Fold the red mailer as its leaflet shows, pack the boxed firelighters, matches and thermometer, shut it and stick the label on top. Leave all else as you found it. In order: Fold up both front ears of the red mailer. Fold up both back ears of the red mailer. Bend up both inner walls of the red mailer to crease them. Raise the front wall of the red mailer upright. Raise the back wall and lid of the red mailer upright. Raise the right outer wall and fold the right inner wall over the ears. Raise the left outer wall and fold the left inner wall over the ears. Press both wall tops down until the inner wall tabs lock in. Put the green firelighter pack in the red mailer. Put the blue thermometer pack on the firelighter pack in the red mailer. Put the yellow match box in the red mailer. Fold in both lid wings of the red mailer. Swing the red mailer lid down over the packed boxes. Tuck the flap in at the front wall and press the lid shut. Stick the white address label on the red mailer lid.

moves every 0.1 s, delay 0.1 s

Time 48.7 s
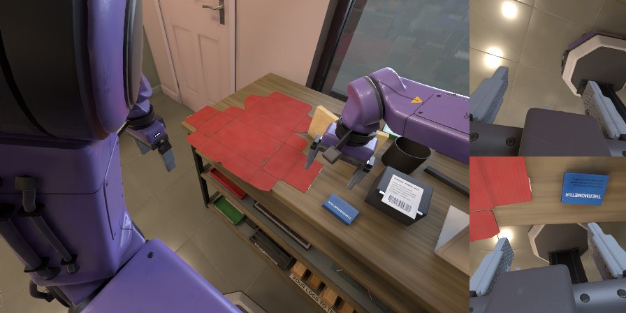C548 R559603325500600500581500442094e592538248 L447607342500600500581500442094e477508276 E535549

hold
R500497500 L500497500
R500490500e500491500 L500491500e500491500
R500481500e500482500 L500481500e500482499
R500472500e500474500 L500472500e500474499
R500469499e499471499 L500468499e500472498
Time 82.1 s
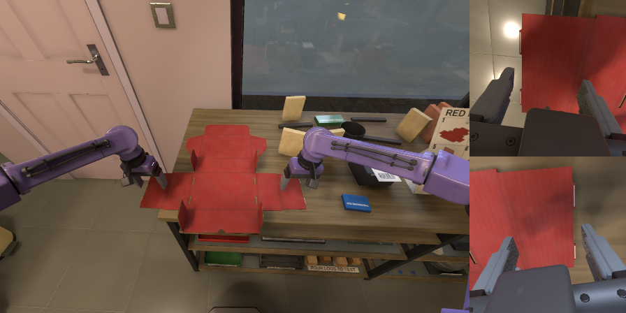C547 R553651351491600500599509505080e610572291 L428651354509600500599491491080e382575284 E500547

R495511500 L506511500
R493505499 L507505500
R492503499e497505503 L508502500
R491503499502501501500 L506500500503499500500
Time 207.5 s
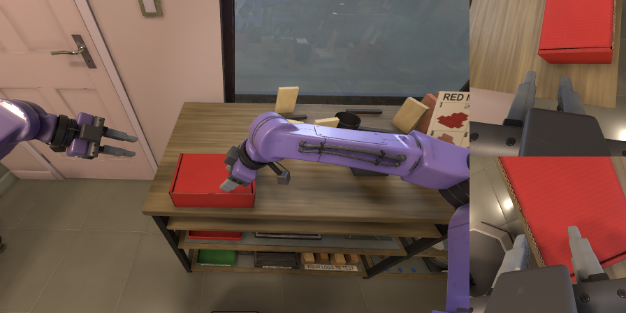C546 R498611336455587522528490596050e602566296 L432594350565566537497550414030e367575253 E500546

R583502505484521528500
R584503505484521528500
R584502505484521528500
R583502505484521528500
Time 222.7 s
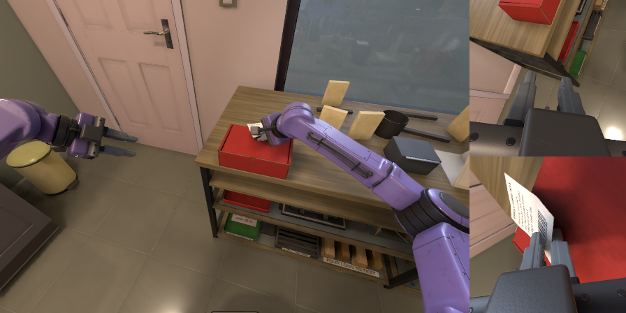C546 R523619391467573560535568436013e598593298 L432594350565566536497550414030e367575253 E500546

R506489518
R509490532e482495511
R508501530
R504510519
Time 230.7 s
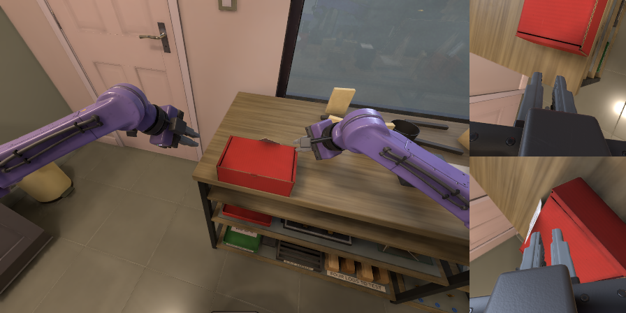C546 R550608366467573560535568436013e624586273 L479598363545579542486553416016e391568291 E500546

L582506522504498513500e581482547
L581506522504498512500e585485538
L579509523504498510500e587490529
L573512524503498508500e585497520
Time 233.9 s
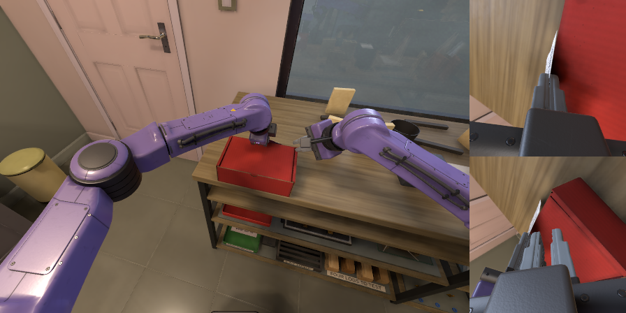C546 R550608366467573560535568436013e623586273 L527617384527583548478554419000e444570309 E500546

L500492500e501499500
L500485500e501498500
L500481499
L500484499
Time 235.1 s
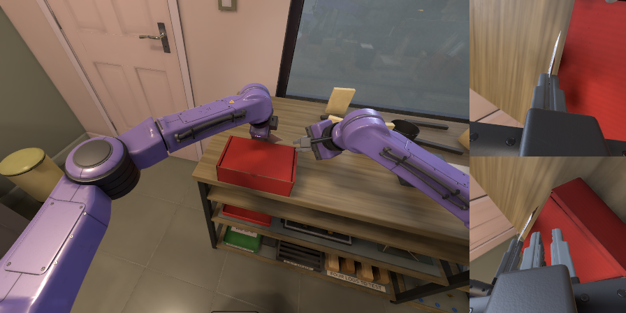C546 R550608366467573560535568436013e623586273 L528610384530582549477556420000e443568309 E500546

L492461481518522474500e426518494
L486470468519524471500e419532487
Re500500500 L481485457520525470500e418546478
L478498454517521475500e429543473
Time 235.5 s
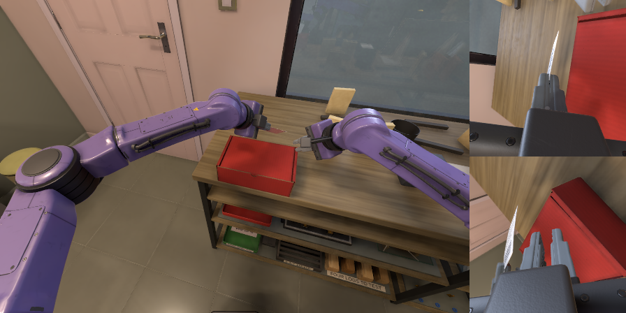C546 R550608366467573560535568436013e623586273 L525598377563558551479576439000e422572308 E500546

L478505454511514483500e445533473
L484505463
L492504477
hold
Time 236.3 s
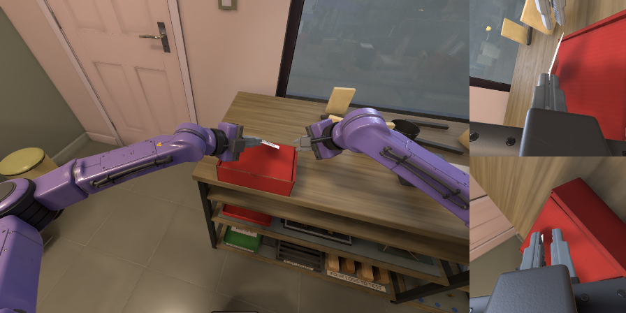C546 R550608366467573560535568436013e623586273 L518600362580538546486586451000e400584298 E500546

R477498522 L502517504
R462501530500501500500 L501524501
R455505530e465508540 L498526496
R455510521 L496524490
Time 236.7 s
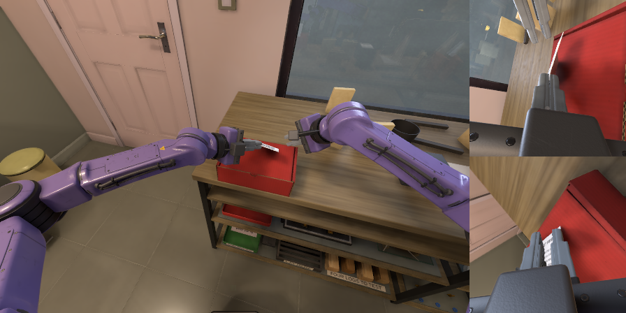C546 R540608374468574560535568435013e616587284 L518606362580539546486586451000e400587298 E500546

R462512510 L496521488e494516493
R475510503 L498518490
L499515493
R496502500
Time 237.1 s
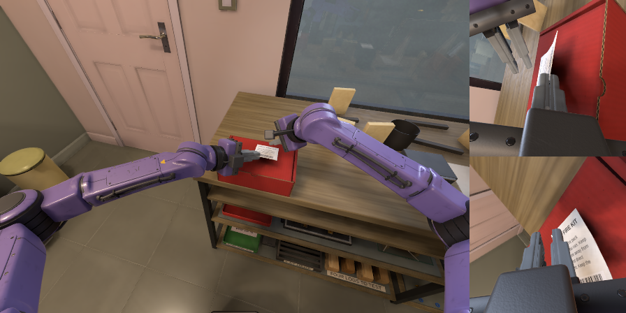C546 R530611377468573560535568435013e609589290 L518612359580538546486586451000e399592296 E500546

L500505498
hold
hold
hold
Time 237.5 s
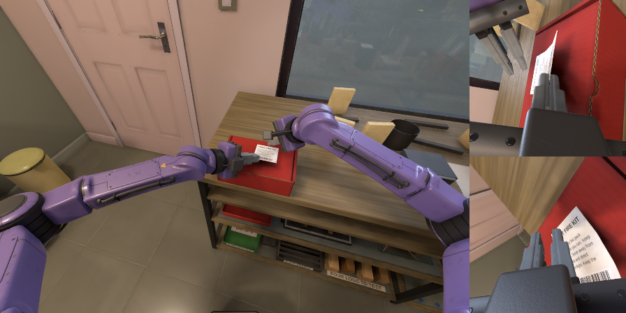C546 R530611377468573560534568435013e609589290 L517614359580538546486586451000e398592296 E500546

R500507500 L500500500
R500515500
R500519500
R500517500
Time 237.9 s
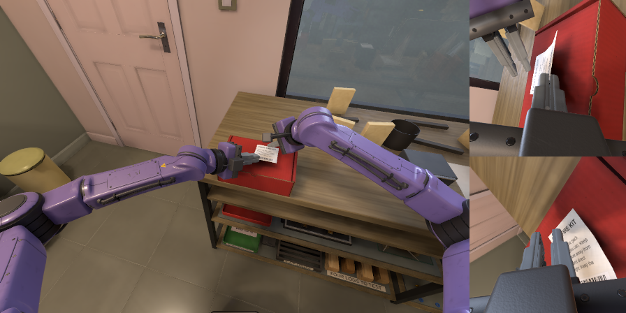C546 R530615377468573560534568435013e609591290 L518614359580538546486586451000e398592296 E500546

R500513500
R500511499
hold
hold
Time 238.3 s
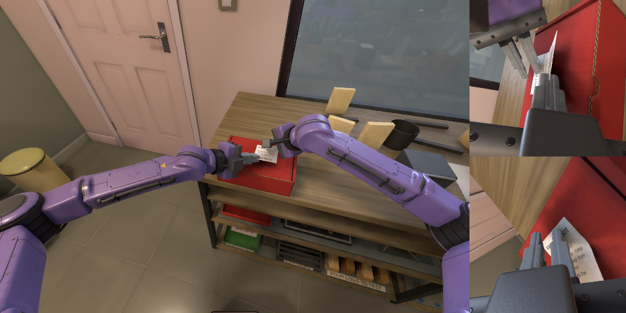C546 R530618377468573560534569436013e610592289 L518614359580538546486586451000e398592296 E500546

hold
R500504500 L500500500500500500514
hold
hold
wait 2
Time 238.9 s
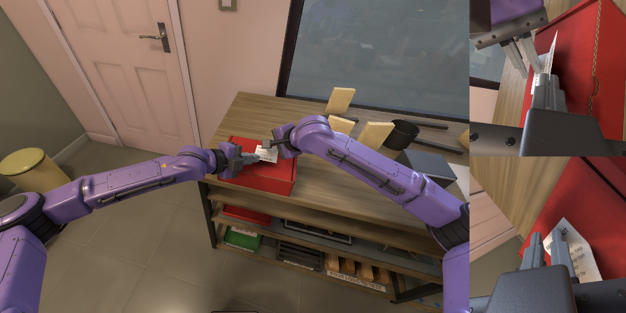C546 R530618377468573561534569436013e610592289 L518614359580539546486586452014e399592296 E500546

hold
L498499499
L490495494
L479489488
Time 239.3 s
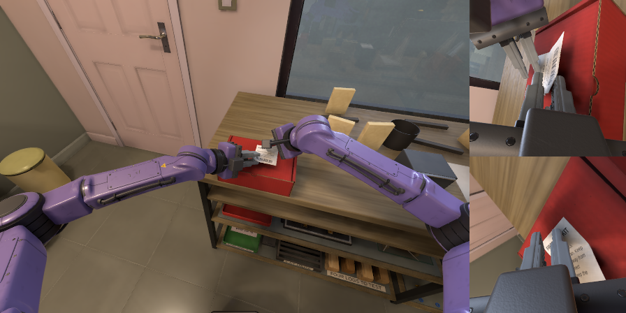C546 R530618377467573561534569436012e610592289 L517613359580538546486586452014e398592296 E500546

L465479480
L457471476500500500540
L454464473500500500540e458475463
L454461474500501500540e461476460
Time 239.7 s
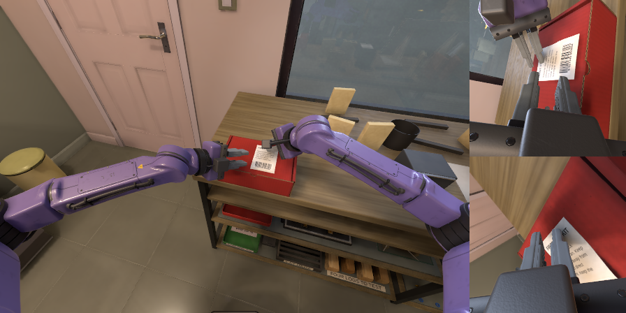C546 R530618377468573561534569436013e610592289 L504605351580538546487587452053e386586287 E500546

L460464477500501500540e469482463
L468471481500501500534
L480482488
hold
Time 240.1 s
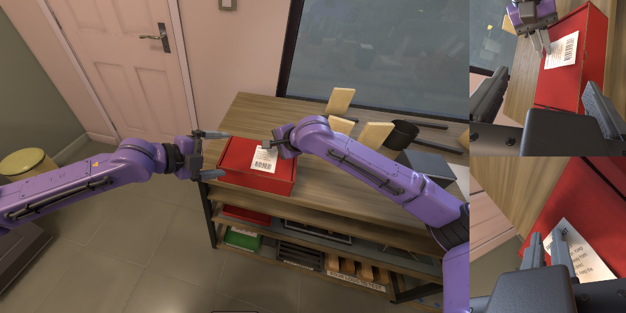C546 R530619377468573561534569436013e610592289 L493595345580538546487587452094e378581278 E500546

hold
hold
hold
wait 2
R500497501
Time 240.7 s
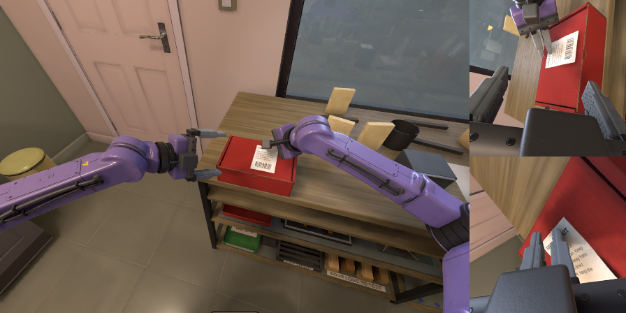C546 R530619377468573561534569436013e610592289 L491594344580538546486587452094e376580275 E500546

R498491501
R489490503e490499509
R479492504
R480503503
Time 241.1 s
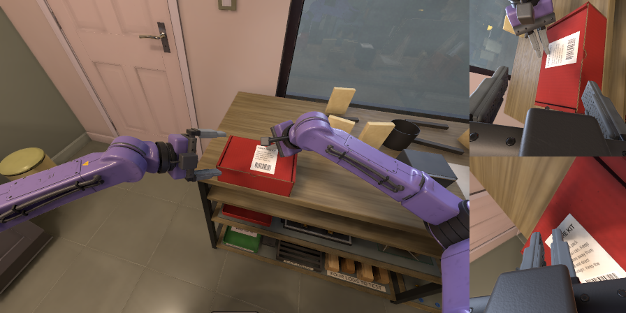C546 R527616378468573560534568435013e607591291 L491594344580538546486587452094e376580275 E500546

R487512502
R496514501
R500507500
R501498500
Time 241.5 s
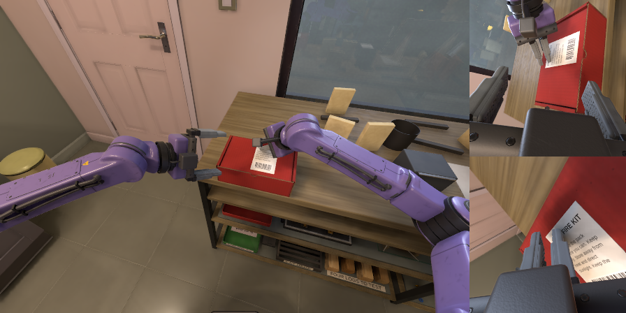C546 R524619379468573560534569436012e605592293 L491594344580538546486587452094e376580275 E500546

R500492497
R495490482e505496497
R491492467e509499493
R491503468e507504493
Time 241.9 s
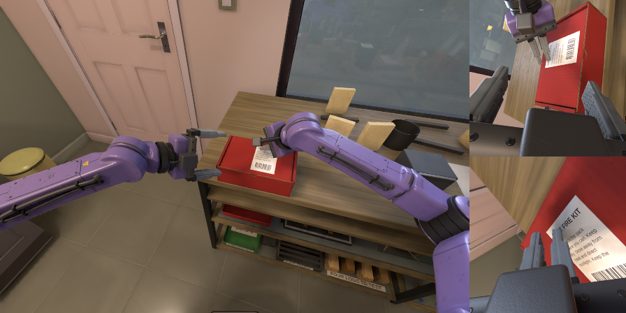C546 R522616374468573560534568435013e607591291 L491594344580538546486587452094e376580275 E500546

R495513481
R499514494
hold
R500498500
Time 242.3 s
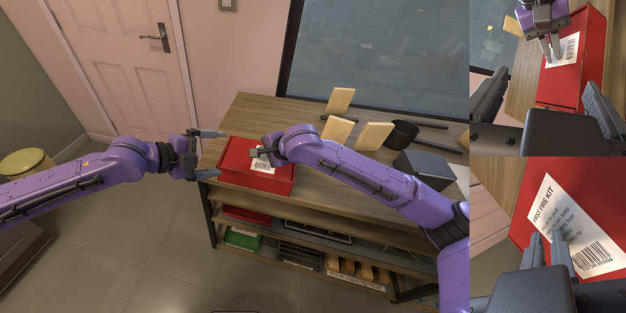C546 R521619369468573561534569436012e608593290 L491594344580538546486587452094e376580275 E500546

R501491500
R511489497
R521492494
R521503493
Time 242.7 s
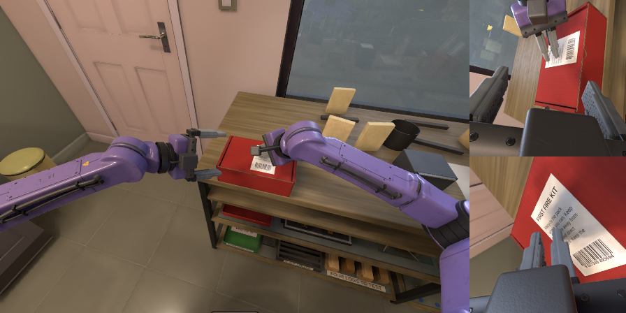C546 R523617368468573560534568435013e609591290 L491594344580538546486587452094e376580275 E500546

R513512496e508507490
R504514499e503508495
R501508501
R500498501
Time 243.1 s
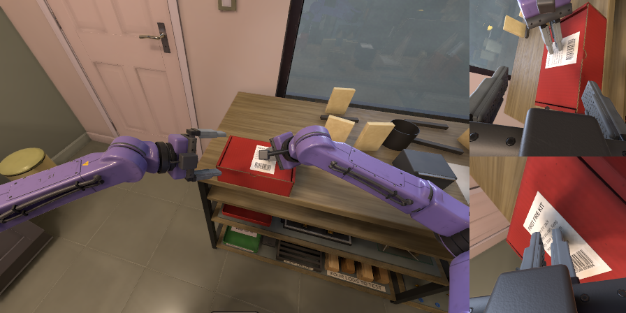C546 R527619367468573560534569436013e613592286 L491594344580538546486587452094e376580275 E500546

R499492498
R495490483
R491492468
R491503468 L500499499
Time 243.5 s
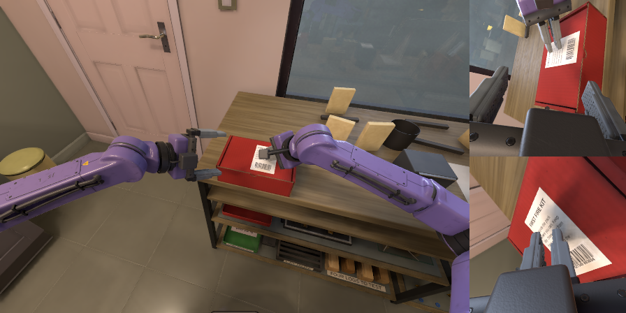C546 R526616363468573560534568435013e613590285 L491594344580538546486587452094e376580275 E500546

R495512480e503508494
R498515494e500509497
R499509500
R499498500
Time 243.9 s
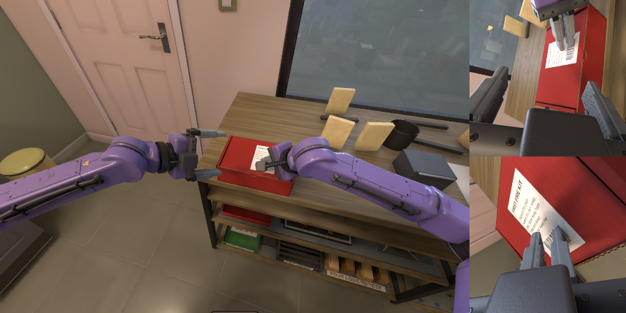C546 R525619358468573560534568436013e614592284 L491594344580538546486587452094e376580275 E500546

R497491501
R488489504
R479491507
R480503505
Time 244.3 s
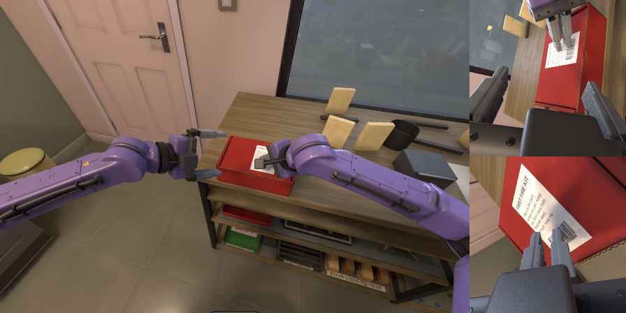C546 R522617359468573560534568435013e612591287 L491594344580538546486587452094e376580275 E500546

R487512503
R496514501
hold
R500498500
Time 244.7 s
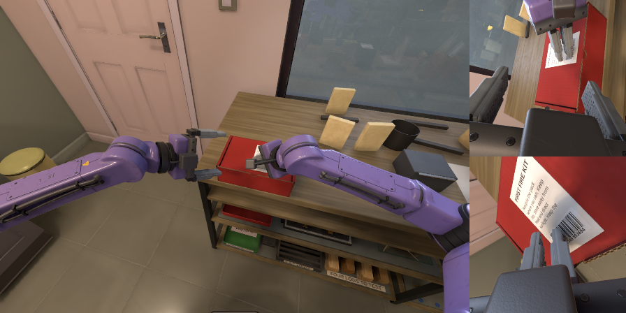C546 R518619360468573560534569436012e610592289 L491594344580538546486587452094e376580275 E500546

R500491500e498499502
R500490500
hold
hold
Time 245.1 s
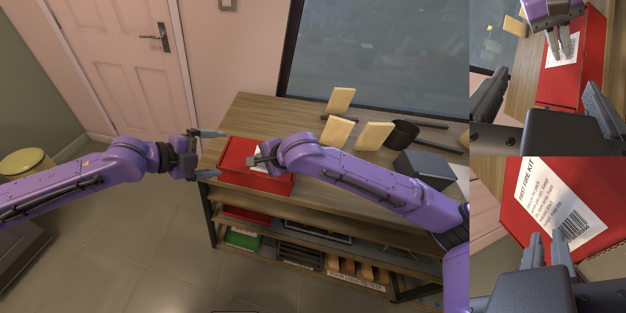C546 R518617360468573560534568435013e610592289 L491594344580538546486587452094e376580275 E500546

hold
hold
hold
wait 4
R504480491
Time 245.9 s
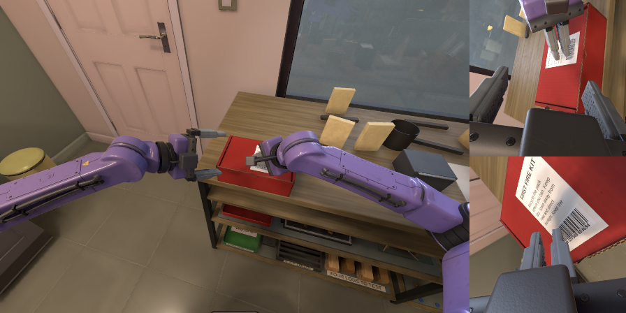C546 R518617360468573560534568435013e610592289 L491594344580538546486587452094e376580275 E500546

R509460482500500500540
R516445469500500500540e518474488
R521445461500500500540e521473482
R522452459500500500540e523477478
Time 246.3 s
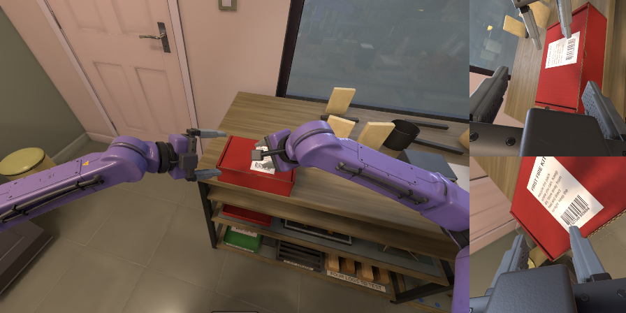C546 R522604354468573560534568436062e613586287 L491594344580538546486587452094e376580275 E500546

R520460463500500500532e518479480
R514475474
R507487487
hold
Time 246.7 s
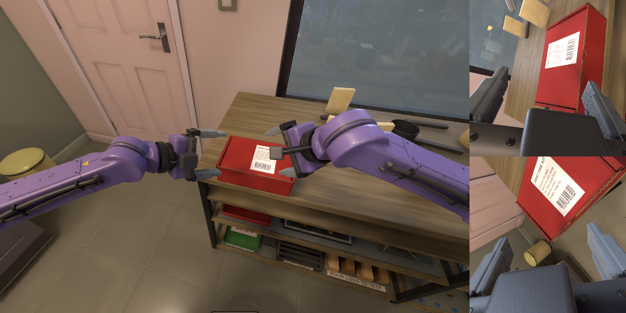C546 R528592342468573561534569436094e619579281 L491594344580538546486587452094e376580275 E500546

hold
hold
hold
hold
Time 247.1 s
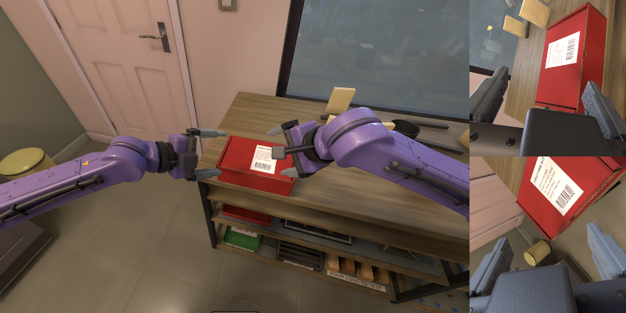C546 R528591342468573560534568436094e620579280 L491594344580538546486587452094e376580275 E500546

hold
hold
hold
hold
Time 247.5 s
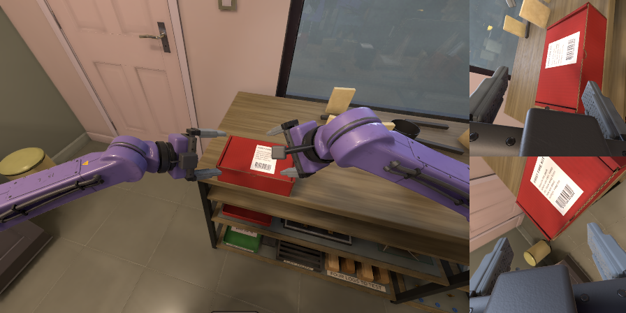C546 R528591342468573560534568436094e620579280 L491594344580538546486587452094e376580275 E500546

hold
hold
hold
hold
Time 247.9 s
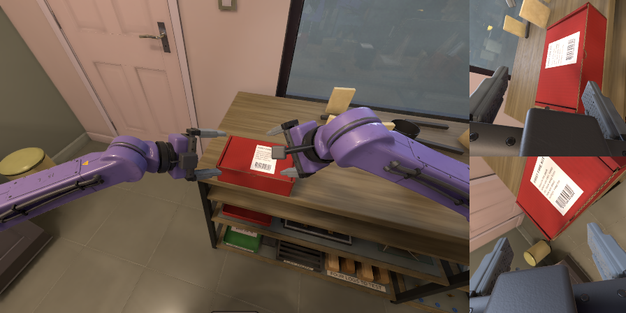C546 R528591342468573560534568436094e620579280 L491594344580538546486587452094e376580275 E500546

done
